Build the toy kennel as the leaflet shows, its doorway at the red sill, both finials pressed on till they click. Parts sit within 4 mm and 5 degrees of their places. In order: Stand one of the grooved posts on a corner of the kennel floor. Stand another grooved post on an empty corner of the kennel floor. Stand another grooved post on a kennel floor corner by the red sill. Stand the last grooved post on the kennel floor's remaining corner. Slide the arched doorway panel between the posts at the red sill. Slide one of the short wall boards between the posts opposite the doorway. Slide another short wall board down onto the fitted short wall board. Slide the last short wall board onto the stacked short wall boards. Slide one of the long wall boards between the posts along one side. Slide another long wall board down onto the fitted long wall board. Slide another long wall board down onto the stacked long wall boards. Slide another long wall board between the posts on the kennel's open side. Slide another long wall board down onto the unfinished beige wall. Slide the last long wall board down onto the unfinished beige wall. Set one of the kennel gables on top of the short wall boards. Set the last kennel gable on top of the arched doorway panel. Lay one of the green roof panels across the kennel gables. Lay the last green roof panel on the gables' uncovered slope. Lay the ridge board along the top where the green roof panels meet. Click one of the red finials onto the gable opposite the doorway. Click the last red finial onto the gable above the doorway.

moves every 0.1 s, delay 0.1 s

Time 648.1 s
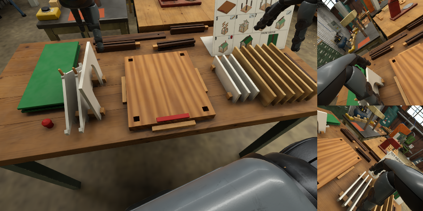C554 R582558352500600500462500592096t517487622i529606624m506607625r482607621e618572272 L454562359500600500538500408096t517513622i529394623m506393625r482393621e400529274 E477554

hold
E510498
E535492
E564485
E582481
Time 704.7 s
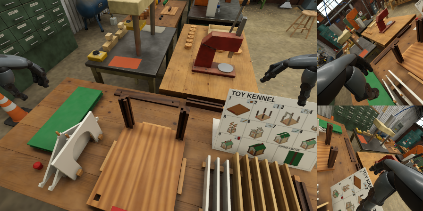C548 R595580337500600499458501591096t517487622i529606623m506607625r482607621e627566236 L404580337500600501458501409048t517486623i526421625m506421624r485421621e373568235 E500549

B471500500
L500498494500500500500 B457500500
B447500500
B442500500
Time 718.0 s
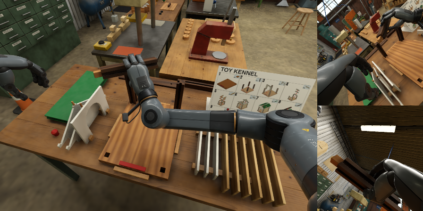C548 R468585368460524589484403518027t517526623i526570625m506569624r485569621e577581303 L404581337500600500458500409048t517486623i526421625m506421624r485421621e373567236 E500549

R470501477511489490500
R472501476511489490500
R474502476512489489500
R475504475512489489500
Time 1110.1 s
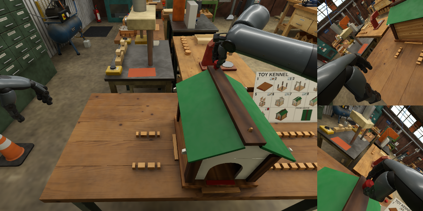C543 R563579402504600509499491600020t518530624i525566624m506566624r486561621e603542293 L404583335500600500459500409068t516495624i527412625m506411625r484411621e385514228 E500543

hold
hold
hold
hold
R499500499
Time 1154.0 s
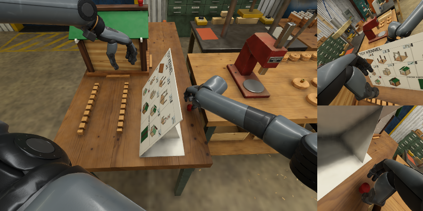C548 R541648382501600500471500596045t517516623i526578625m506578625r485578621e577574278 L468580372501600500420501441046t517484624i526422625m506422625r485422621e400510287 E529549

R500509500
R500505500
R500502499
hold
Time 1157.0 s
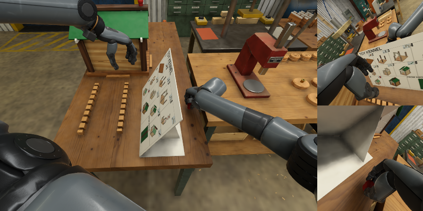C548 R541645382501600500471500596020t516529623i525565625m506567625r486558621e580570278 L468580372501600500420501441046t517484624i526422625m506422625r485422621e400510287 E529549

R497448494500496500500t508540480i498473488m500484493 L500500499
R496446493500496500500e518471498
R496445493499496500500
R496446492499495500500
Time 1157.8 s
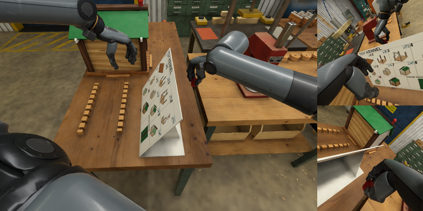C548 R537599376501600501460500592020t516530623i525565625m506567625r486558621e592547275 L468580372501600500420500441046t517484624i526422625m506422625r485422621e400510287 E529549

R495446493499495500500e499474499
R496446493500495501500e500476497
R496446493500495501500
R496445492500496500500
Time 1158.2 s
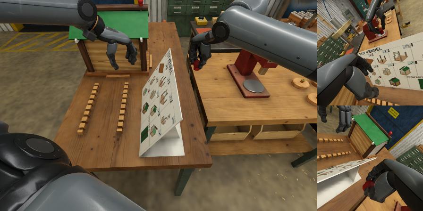C548 R536576373500600501453500588020t516530623i525565625m506567625r486558621e592537274 L468580372501600500420501441046t517484624i526422625m506422625r485422621e400510287 E529549

R496446492500496500500
R495446492500495500500
R493449488499495500500e491476498
R489454481499495500500e495477495
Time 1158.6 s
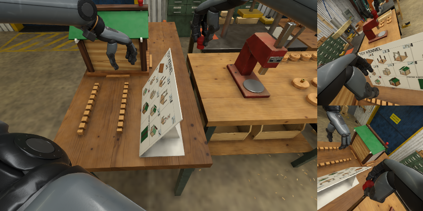C548 R533552370500600500447500585020t516530623i525565625m506567625r486558621e588527274 L468580372501600500420501441046t517484624i526422625m506422625r485422621e400510287 E529549

R483469469500495500500e506484490
R477485458500495500500
R475495452500495500500
R474499452499495500500
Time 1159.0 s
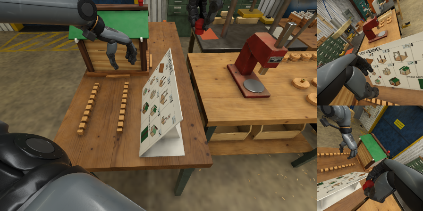C548 R525541355500600501441500581020t516530623i525565625m506567625r486558621e594523268 L468580372501600500420501441046t517484624i526422625m506422625r485422621e400510287 E529549

R473501452499496500500
R473501453499496500500e511494488
R474500454500495500500e508492489
R475500456500495500500
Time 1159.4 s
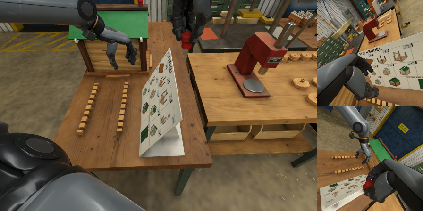C548 R514541335500600500436500577020t516530623i525565625m506567625r486558621e598521263 L468580372501600500420501441046t517484624i526422625m506422625r485422621e400510287 E529549

R480501463499497500500
R486500474499498501500
R493500487
R498501497499499500500t509540480m500483492
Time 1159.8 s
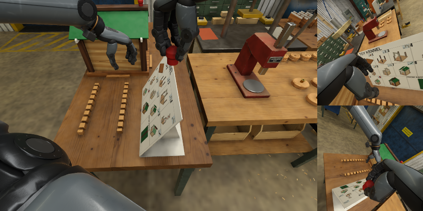C548 R506541321500600501432499574020t516530623i525565625m506567625r486558621e599519262 L468580372501600500420501441046t517484624i526422625m506422625r485422621e400510287 E529549

hold
R500500500
hold
hold
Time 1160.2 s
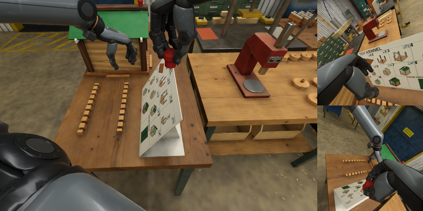C548 R506541321500600500432500573020t518529623i525565625m506566624r486558621e599519262 L468580372501600500420501441046t517484624i526422625m506422625r485422621e400510287 E529549

hold
B500500504
B500500510
B500500517
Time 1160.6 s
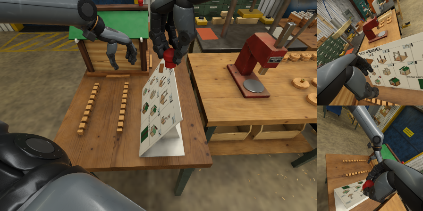C548 R506541321500600500432500573020t518529623i525565625m506566624r486558621e599519262 L468580372501600500420500441046t517484624i526422625m506422625r485422621e400510286 E529549

B500500523
R498500500 L498500500 B500500528
Rt506540481m500484493 B500500532
B500500536
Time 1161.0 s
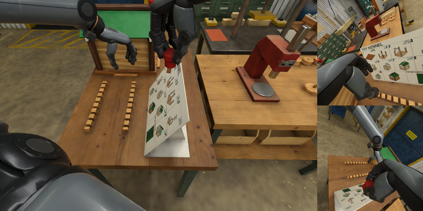C548 R506541321500600500432500573020t518529623i525565625m506566624r486558621e598520263 L468580372501600500420500441046t517484624i526422625m506422625r485422621e399510286 E529549

B500500541
B500500546
L499500499 B500500551
B500500555
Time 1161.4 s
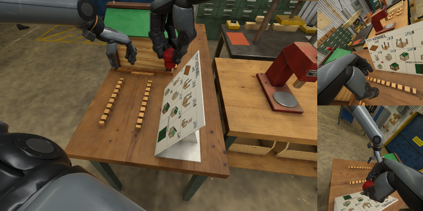C548 R505541321500600500432500573020t517529623i525565625m506566624r486558621e598519264 L468580372501600500420500441046t517484624i526422625m506422625r485422621e399510285 E529549

B500500559
B500500563
B500500566
B500500570
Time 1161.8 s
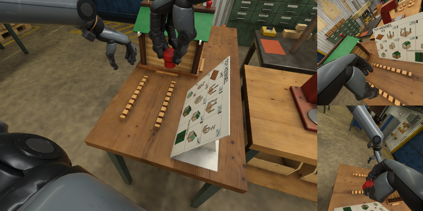C548 R506541321500600500432500573020t517529623i525565625m506566624r486558621e598519265 L468580372501600500420500441046t517484624i526422625m506422625r485422621e399510284 E529549

B500500573
L499499499 B500500576
R499499499 B500500579
R499499499 B500500582
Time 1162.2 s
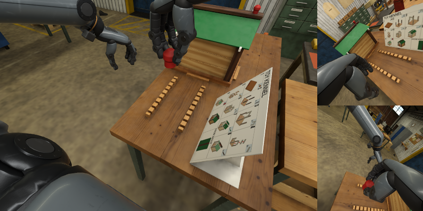C548 R506541321500600500432500573020t517529623i525565625m506566624r486558621e597519265 L467580372501600500420501441046t517484624i526422625m506422625r485422621e398510283 E529549

B500500583
B500500585
L500500500 B500500587
B500500588
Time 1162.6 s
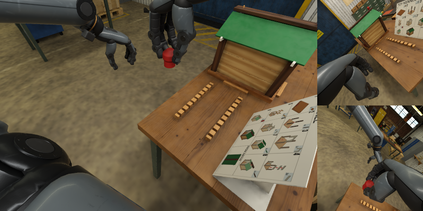C548 R505541321500600500432500573020t517529623i525565625m506566624r486558621e597519265 L467580372501600500420500441046t517484624i526422625m506422625r485422621e398510283 E529549

B500500588
B500500588
B500500588
B500500588
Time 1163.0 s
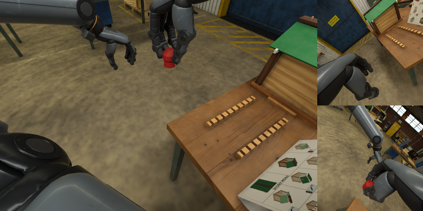C548 R505541321500600500432500573020t517529623i525565625m506566624r486558621e597519265 L467580372501600500420501441046t517484624i526422625m506422625r485422621e398510283 E529549

B500500587
B500500586
B500500584
B500500582
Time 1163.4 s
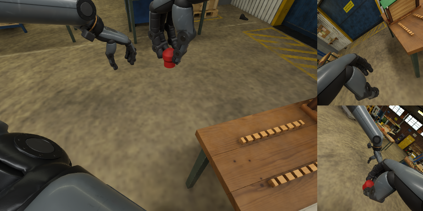C548 R505541321500600500432500573020t517529623i525565625m506566624r486558621e597519265 L467580372501600500420501441046t517484624i526422625m506422625r485422621e398510283 E529549

B500500581
B501500579
B501499576
B500499572
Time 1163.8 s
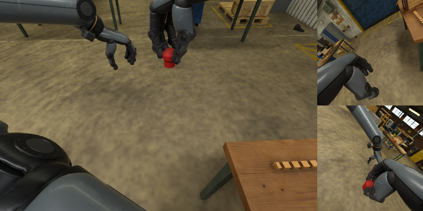C548 R505541321500600500432500573020t517529623i525565625m506566624r486558621e598519265 L467580372501600500420501441046t517484624i526422625m506422625r485422621e399510284 E529549

B499499570
R500500499 B500500566
B500500562
B500499557
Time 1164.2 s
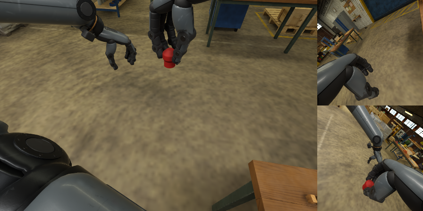C548 R505541321500600500432500573020t517529623i525565625m506566624r486558621e598519265 L468580372501600500420501441046t517484624i526422625m506422625r485422621e399510284 E529549

B500499553
B500499550
B500499545
L501499499 B500499540
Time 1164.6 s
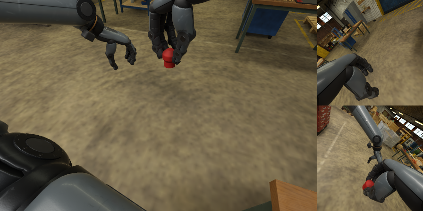C548 R505541321500600500432500573020t517529623i525565625m506566624r486558621e598519264 L467580372501600500420501441046t517484624i526422625m506422625r485422621e399510285 E529549

R501500499t505539481 B501499535
L501500500 B501499531
B500499525
L501500500 B500499520
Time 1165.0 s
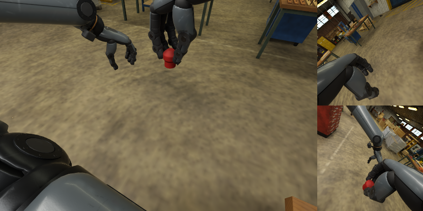C548 R506541321500600500432500573020t516529623i525564625m506566625r486558621e599519263 L468580372501600500420501441046t517484624i526422625m506422625r485422621e400510286 E529549

B500499514
R501499499 L502500500 B500499509
L502500500
B505499500
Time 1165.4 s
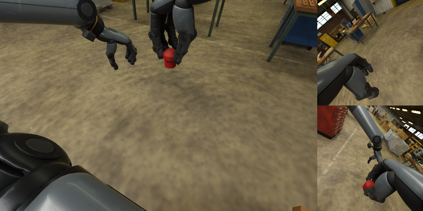C548 R506541321500600500432500573020t516529623i525564625m506566625r486558621e599519262 L468580372501600500420501441046t517484624i526422625m506422625r485422621e400510287 E529549

B513499500
B524499501
Rt508539482i498473488 B534500505
B543500507
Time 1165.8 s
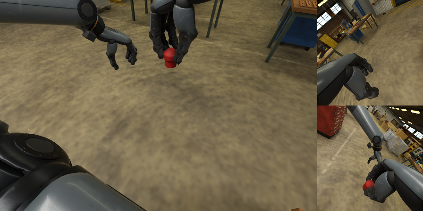C548 R506540321500600500432500573020t516529623i525564625m506566625r486558621e601520265 L468580372501600501420501441046t517484624i526422625m506422625r485422621e402510290 E529549

L501502504 B550500507
B556501506
B561501506
B566501505
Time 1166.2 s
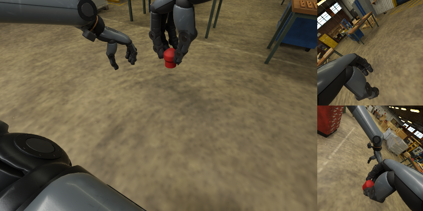C548 R506541321500600500432500573020t516529623i525564625m506566624r486558621e601520265 L468580372501600500420501441046t517484624i526422625m506422625r485422621e402510290 E529549

B568501503
B568501503
B567501503
B565502502
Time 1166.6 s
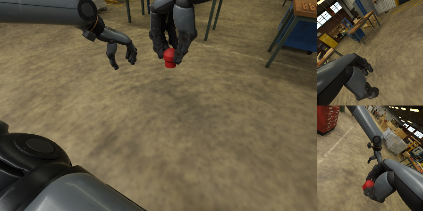C548 R506541321500600500432500573020t516529623i525564625m506566624r486558621e600519265 L468581372501600500420500441046t517484624i526422625m506422625r485422621e402510289 E529549

B560502501
B554501499
B547501497
B540501498
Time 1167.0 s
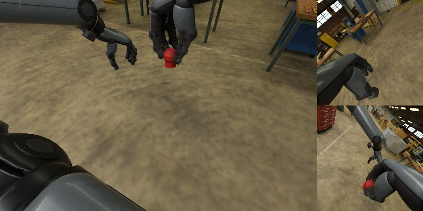C549 R506541321500600500432500573020t516529623i525564625m506566624r486558621e600519263 L468581372501600500420500441046t517484624i526422625m506422625r485422621e401510288 E529549

B531501498
B521501498
R498499497 B511501498
B504501497
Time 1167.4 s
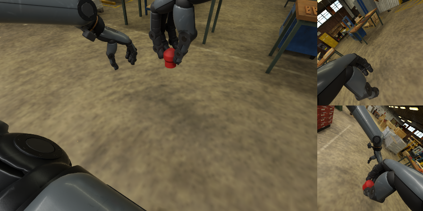C549 R506541321500600499432500573020t516529623i525564625m506566624r486558621e599519261 L468581372500600500420500441046t517484624i526422625m506422625r485422621e400510286 E529549

B502501495
B505501491
B509501486
B513501481
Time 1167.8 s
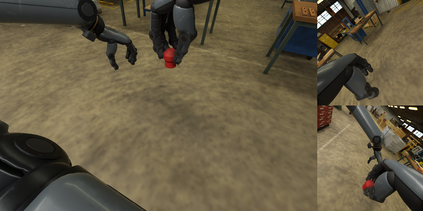C548 R506541321500600500432500573020t516529623i525564625m506566624r486558621e600520263 L468580372501600500420501441046t517484624i526422625m506422625r485422621e402510289 E529549

B516501476
L502500501 B519500471
B521500466
B524500462
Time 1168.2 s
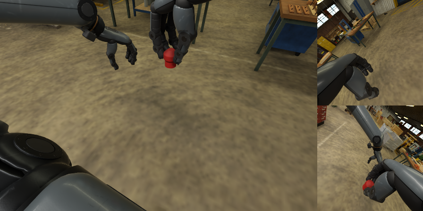C548 R506541321500600500432500573020t516529623i525564625m506566624r486558621e600520262 L468580372501600500420501441046t517484624i526422625m506422625r485422621e402510289 E529549

R502500500 L501500500 B527500458
B530499452
B533499446
B536498443
